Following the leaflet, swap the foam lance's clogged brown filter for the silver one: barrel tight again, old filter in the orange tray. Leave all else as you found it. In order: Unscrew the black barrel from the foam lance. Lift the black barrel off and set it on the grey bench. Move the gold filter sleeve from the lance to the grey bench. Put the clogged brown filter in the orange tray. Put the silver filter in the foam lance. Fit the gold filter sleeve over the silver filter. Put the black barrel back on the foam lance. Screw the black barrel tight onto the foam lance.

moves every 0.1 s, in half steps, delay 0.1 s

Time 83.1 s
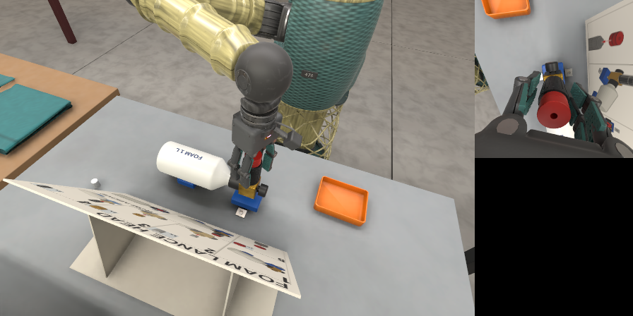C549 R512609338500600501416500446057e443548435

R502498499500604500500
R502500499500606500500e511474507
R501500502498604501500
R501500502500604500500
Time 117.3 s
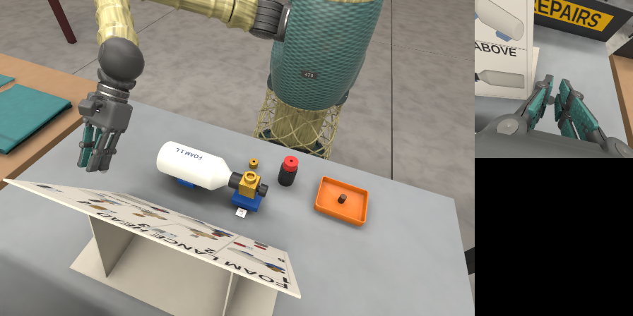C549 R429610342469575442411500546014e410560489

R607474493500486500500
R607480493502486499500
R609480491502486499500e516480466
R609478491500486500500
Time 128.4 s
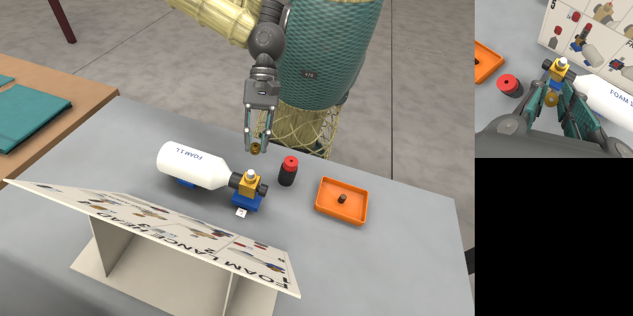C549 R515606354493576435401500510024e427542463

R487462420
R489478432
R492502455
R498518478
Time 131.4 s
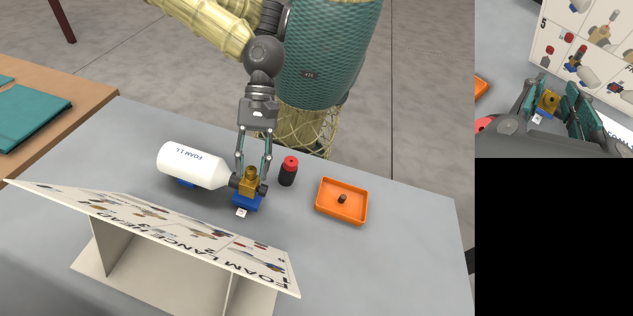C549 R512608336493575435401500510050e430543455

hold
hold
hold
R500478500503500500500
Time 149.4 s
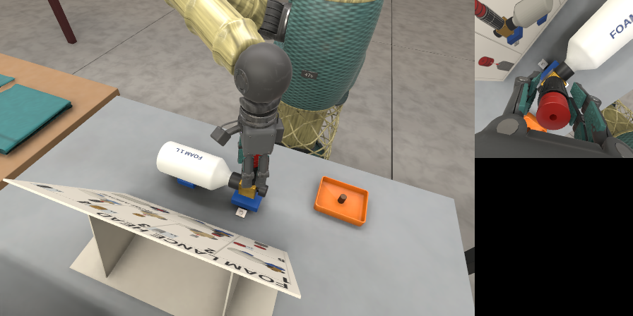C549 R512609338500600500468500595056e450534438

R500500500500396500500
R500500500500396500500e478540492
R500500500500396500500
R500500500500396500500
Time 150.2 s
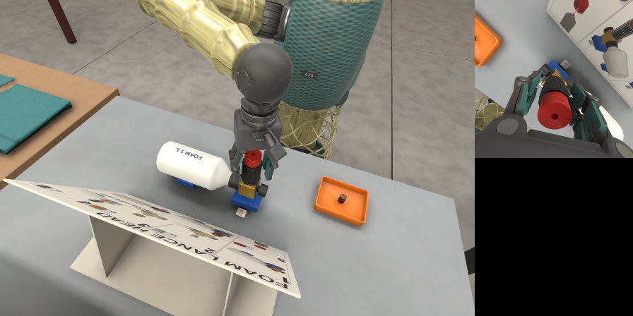C549 R512609337500600500405500468056e443548435

R501500502500394500500e489532493
R500500500500394500500
R500500500500396500500
R500498500498396501500
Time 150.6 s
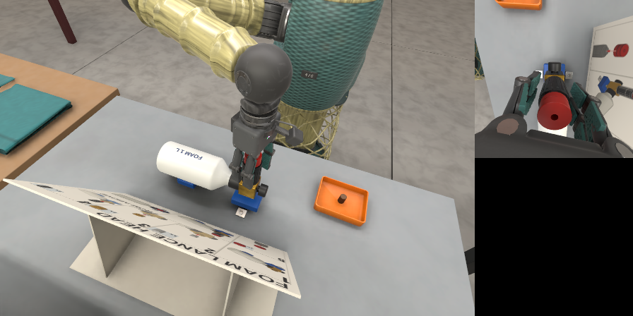C549 R512609337500600500457500410056e441554434

R501500502498394501500
R501502502501396502500e494528492
R502500499501396502500
R502500499500396500500
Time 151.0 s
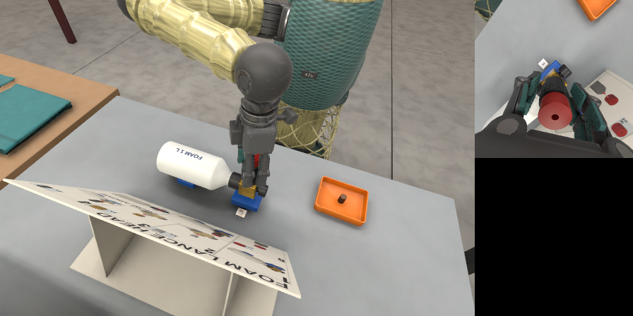C549 R512609338500600500534500406056e439559432

R502498499500394500500
R500500500500394500500
R500502500500396500500e497524493
R501500502500396500500
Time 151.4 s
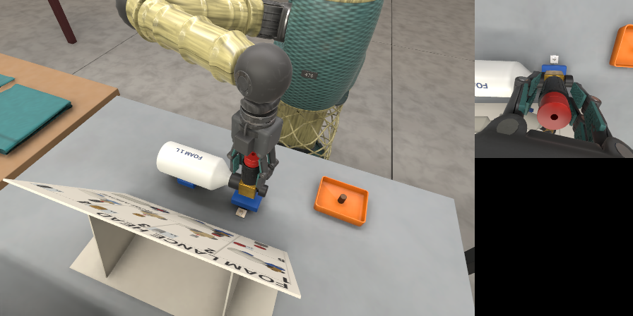C549 R512609337500600500591500458056e439564431

R501500502498396501500
R500498500498406501500
R500500500501422502500e501516494
R502500499501452502500
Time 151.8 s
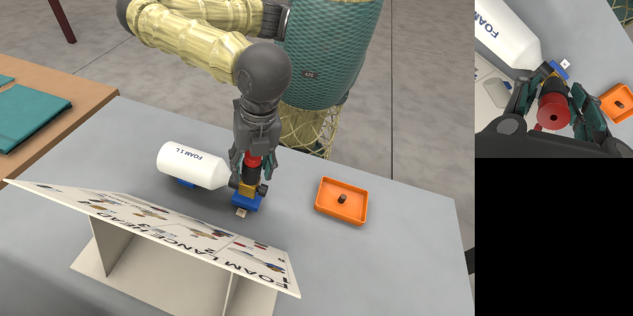C549 R512609338500600500597500526056e438567431

hold
R501498502500498500500
R501500502500500500460
R500500500500500500460
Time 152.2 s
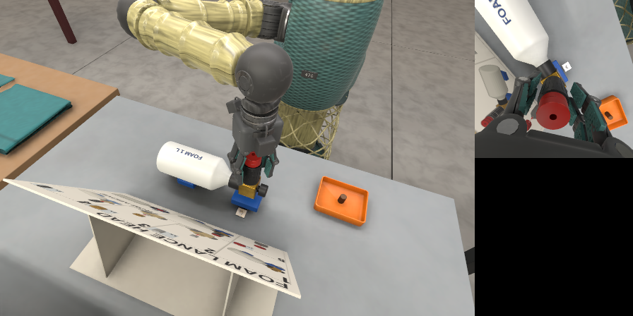C549 R512609337500600500594500533045e438568430

R500500500500500500460
R500500500500500500490
R500500500500504500490
R500500500500530500490
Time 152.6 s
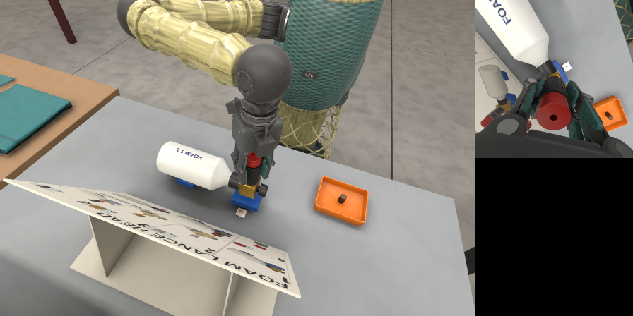C549 R512609337500600500595500530039e438568430

R500500500500560500500
R500500500500582500500
R500500500500598500500e501486504
R500500500500604500500
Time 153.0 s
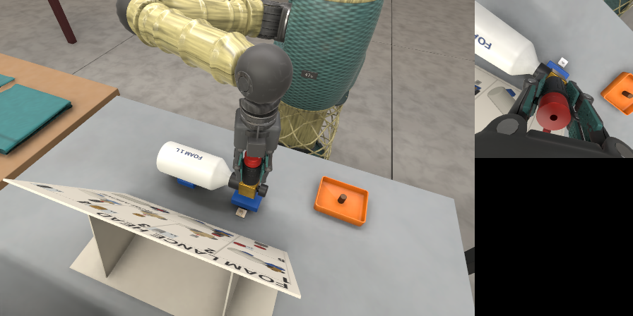C549 R512609337500600500597500476039e439565431

R500500500500604500500
R500500500500606500500
R500500500500606500500e502482506
R500500500500606500500
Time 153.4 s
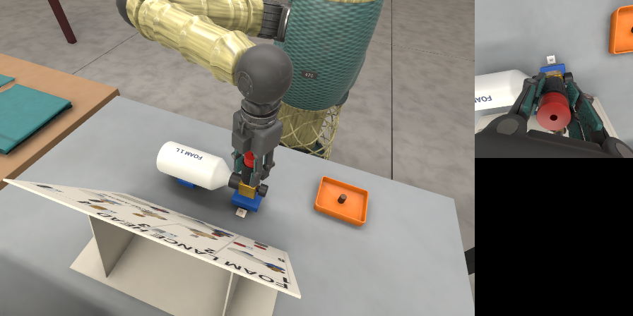C549 R512609337500600500551500414039e439560432

R500500500500606500500
R500500500499606498500
R500500500499606498500e502482506
R501500502500604500500
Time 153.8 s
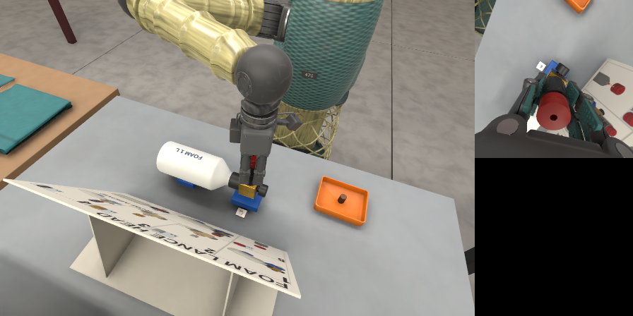C549 R512610337500600500474500403039e440556433

R501500502500604500500
R501500502500606500500
R501500502500606500500
R501500502500606500500e506476508
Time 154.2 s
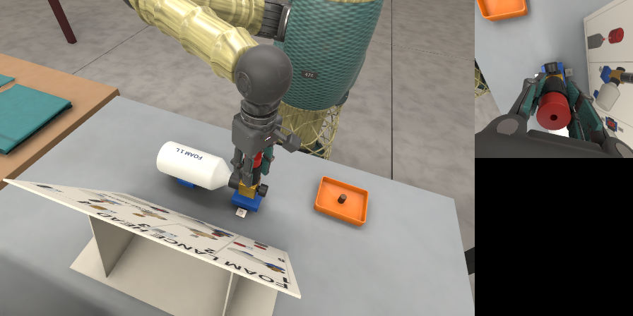C549 R512610337500600500413500450039e442550435

R501500502500604500500
R501500502500606500500
R501500502500606500500
R501500502500606500500
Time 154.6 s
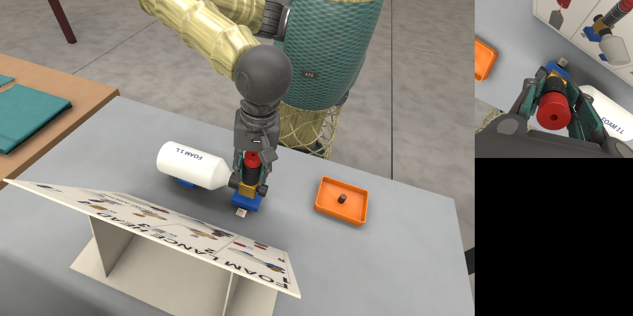C549 R512610337500600500404500527039e445543436

R501500502500604500500e512472508
R501500502500604500500
R501500502500606500500
R501500502500606500500
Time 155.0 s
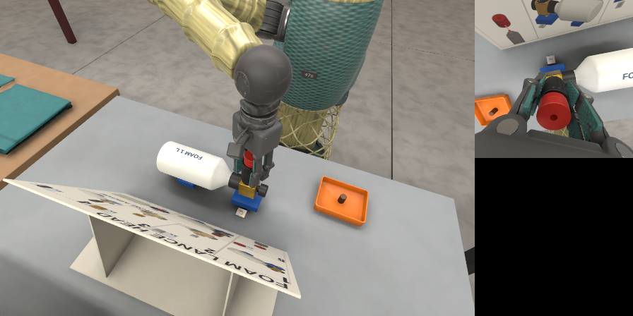C549 R512610337500600500451500587039e448537438

R501500502500606500500
R501500502500608500500e522466508
R501500502500598500500
R500500500500582500500
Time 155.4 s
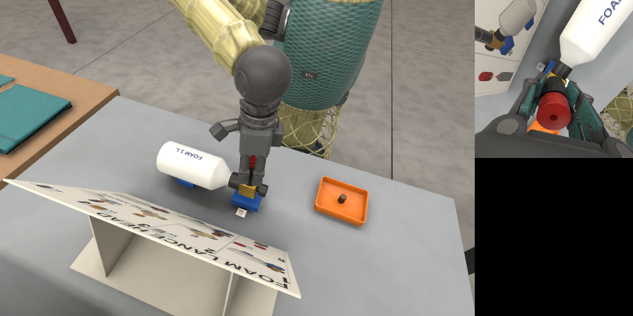C549 R512610337500600500526500596039e453529439

R500500500500552500500
hold
hold
R500498500498500501518
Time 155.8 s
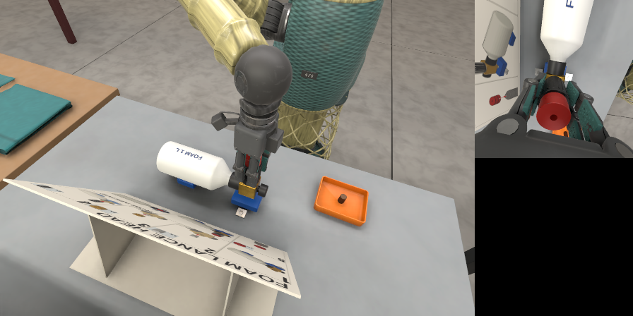C549 R512610337500600500548500588039e455526440

hold
R501500502500500500500
hold
R502500499500498500500
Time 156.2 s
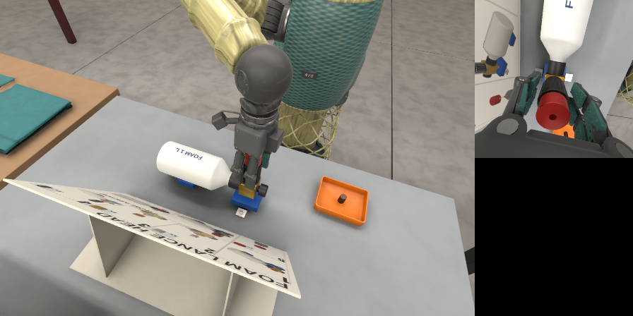C549 R512610338500600500548500588057e455526440

R502498499500474500500
R500498500500444500500
R498500501500418500500
R500500500500400500500
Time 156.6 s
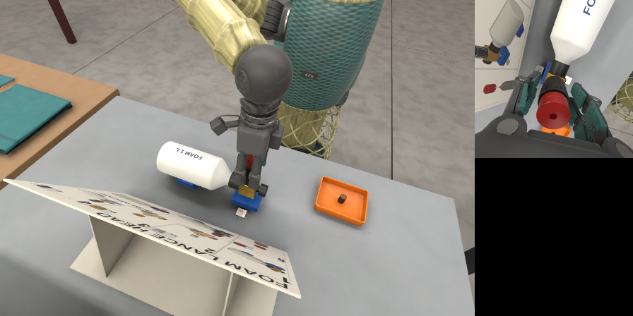C549 R512610338500600500512500599057e452530439

R502500499500394500500e473544489
R502500499500394500500
R500502500500394500500
R501500502500394500500
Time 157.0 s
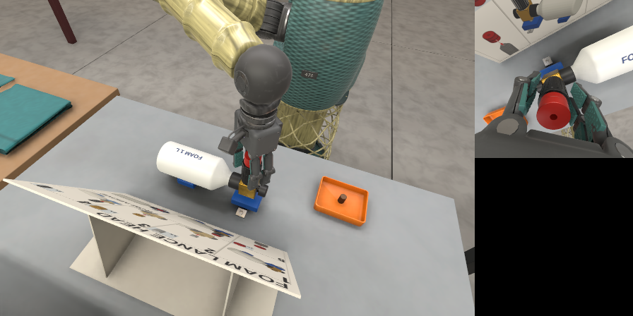C549 R512610337500600500437500578057e447538437

R503500500500394500500
R500500500500396500500
R500502500500396500500
R501500502498394501500e487534493
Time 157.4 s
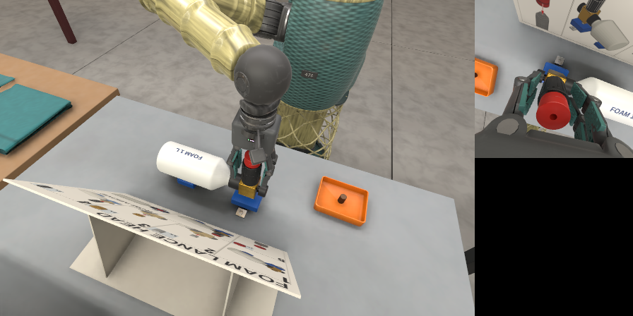C549 R512610337500600500401500510057e444545436

R503500500498396501500
R500500500500396500500
R500500500501394502500
R500500500500394500500
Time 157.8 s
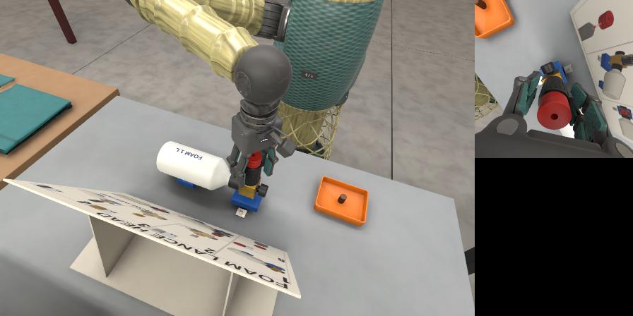C549 R512610337500600500423500436057e442551434

R501500502500396500500e491530492
R500500500500396500500
R502500499500396500500
R502500499500394500500
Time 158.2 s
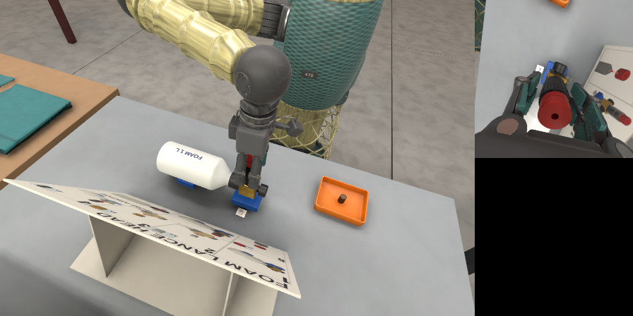C549 R512610337501600500501500400057e440557433

R501500502500394503500
R501500502498396501500e497526493
R503498500500396500500
R500500500500394500500
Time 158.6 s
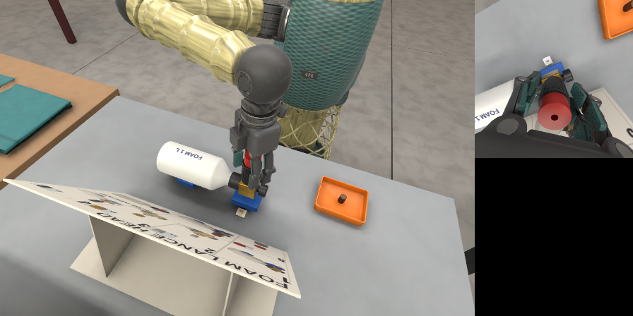C549 R512610338500600500564500423057e439562432

R500500500501394502500
R503500500501394502500
R502500499500396500500e497526493
R500500500500404500500
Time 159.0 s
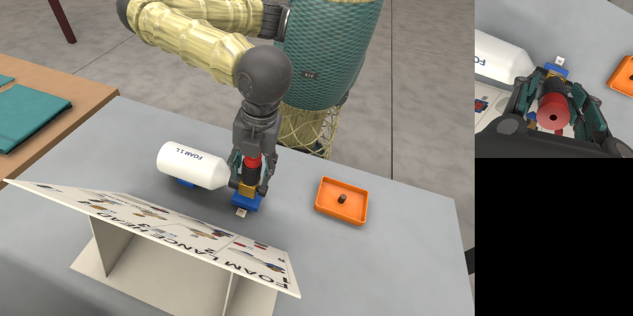C549 R512610337500600500600500492057e438566431

R500500500500418500500
R503500500498446501500
R501500502498478501500
R498500501500496500500
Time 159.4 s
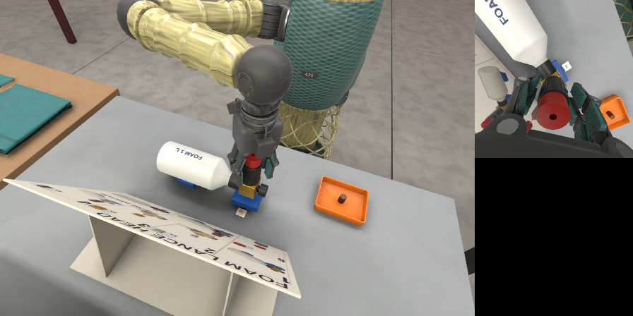C549 R512610338500600500594500533057e438568430

R499500498500500500460
R502500499500500500460
R503498500500500500460
R501498502500500500490
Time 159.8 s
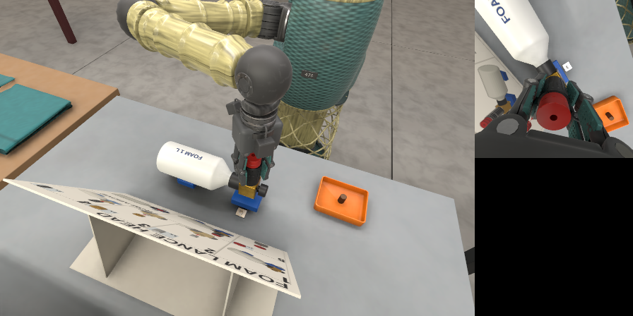C549 R512610337500600500594500533038e438568430

R501498502500502500490
R501498502500522500490
R501498502500552500500
R501498502502578499500
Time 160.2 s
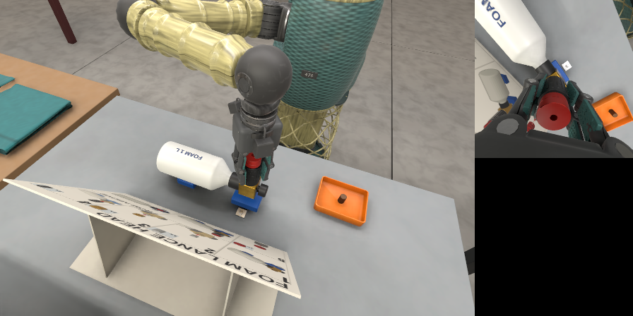C549 R512610337500600500600500508038e438567431

R501498502502596499500
R501500502502604499500e503486503
R501498502502604499500
R501498502502606499500
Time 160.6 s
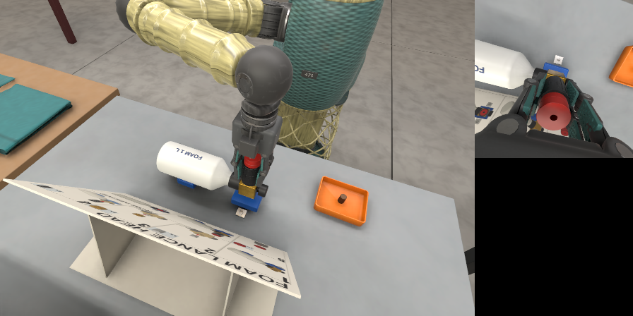C549 R512610337499600500583500445038e439563431

R501498502499606498500
R501498502499604498500e501486504
R501498502499604498500
R501498502499604498500
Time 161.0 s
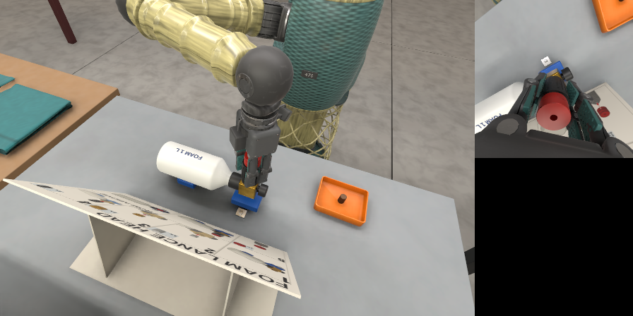C549 R512610337499600500520500402038e440559432

R501498502499604498500
R501498502499604498500
R501498502499604498500
R501498502499604498500e503480507
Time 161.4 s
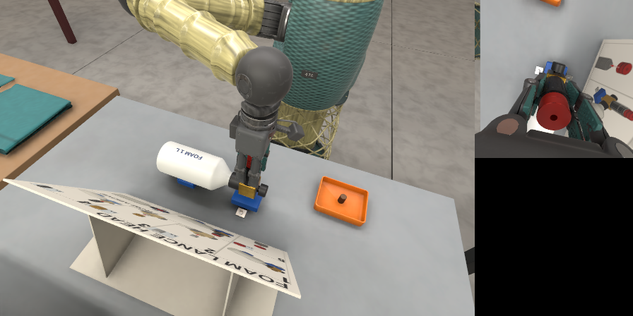C549 R512610337500600501437500422038e441553433

R501498502499604498500
R501498502497604500500
R501498502497606500500
R500498500497604500500
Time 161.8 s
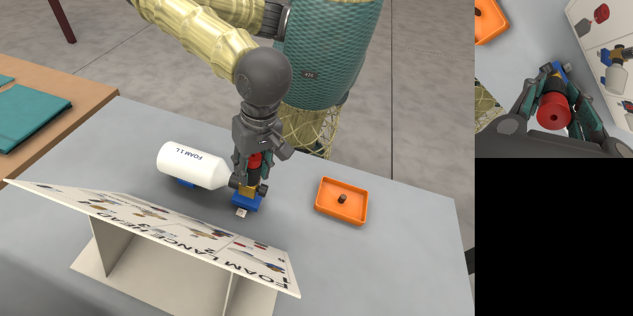C549 R512610337500600501402500480038e443548435

R500498500497604500500e508474509
R500498500498604501500
R500498500498604501500
R500498500498604501500
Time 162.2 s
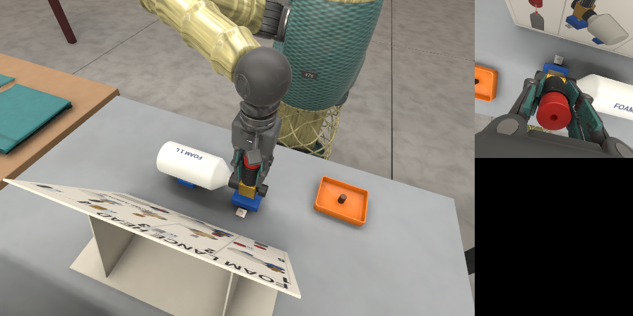C549 R512611337500600501417500555038e445542436

R500498500498606501500e513470507
R500498500498608501500
R500498500498598501500
R500498500498586501500
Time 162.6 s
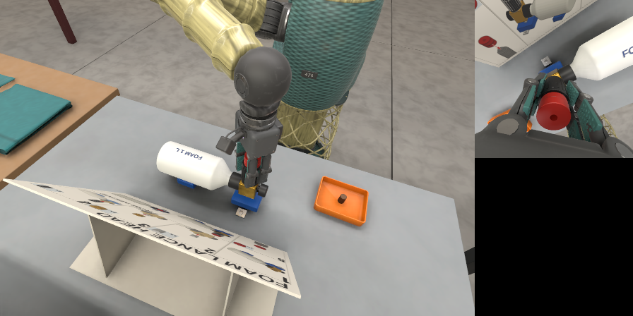C549 R512611337500600500477500597039e449535438

R500498500498558501500
R500498500499530498500
hold
hold
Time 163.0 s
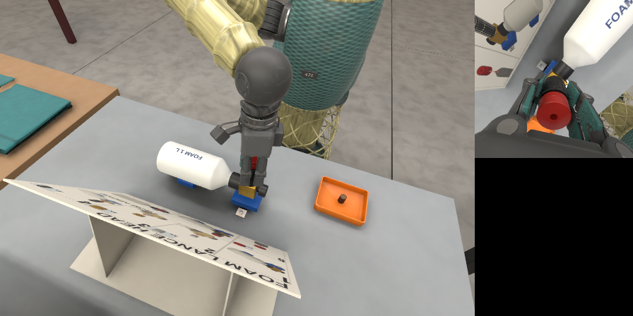C549 R512611337500600500502500600039e450533438

R500498500500504500530
hold
hold
hold
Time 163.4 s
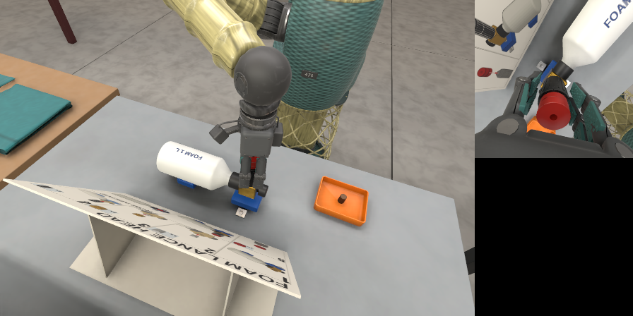C549 R512610337501600500503500600070e450532439

hold
hold
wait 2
R500476500
R500450500500500500540
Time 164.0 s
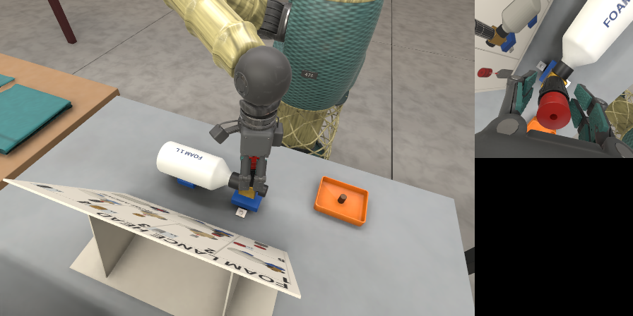C549 R512609337501600500504500600070e451532439

R501424502500500500540
R501414504501500502540
R503408513
R506410526e503470529
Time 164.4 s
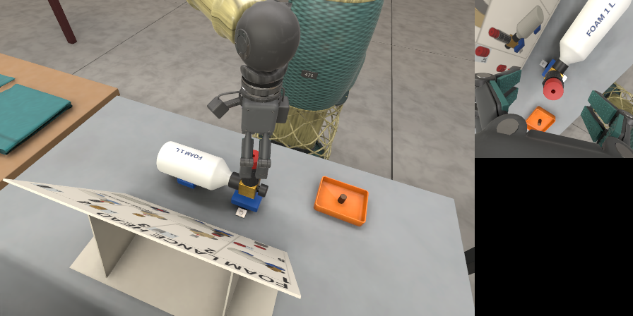C549 R512589339500600500504500600111e453525443

R505422545
R505440560
R507458556
R507470543
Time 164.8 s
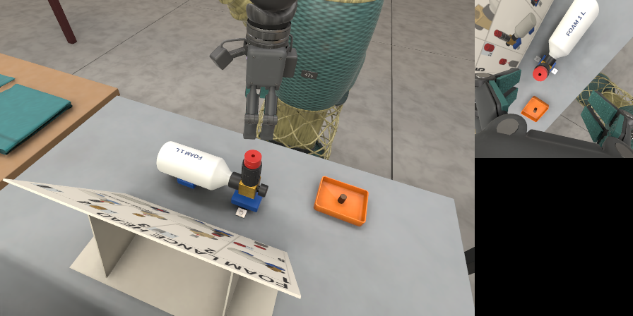C549 R513577350500600500504500600111e451519452

R503488523
hold
hold
R502500499
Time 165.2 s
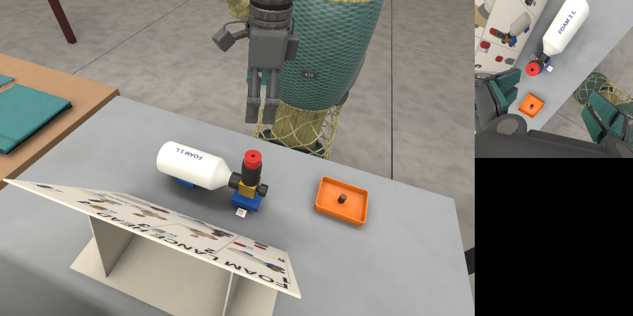C549 R513576352500600500504500600111e450518454

hold
hold
hold
hold
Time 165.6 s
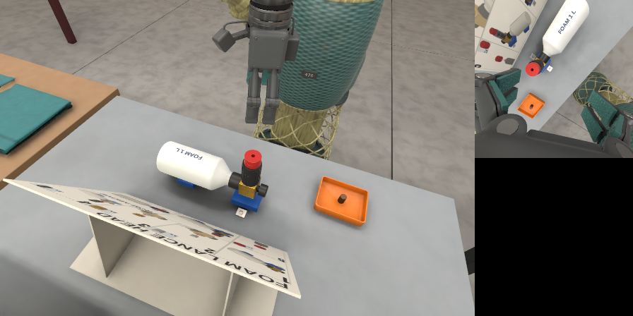C549 R513575352500600500504500600111e450518454

hold
hold
hold
hold
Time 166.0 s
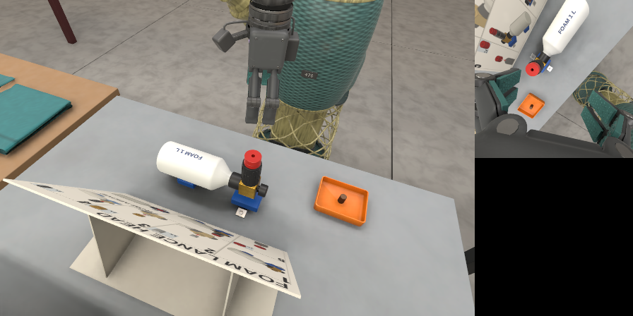C549 R513575352500600500504500600111e450518454

done
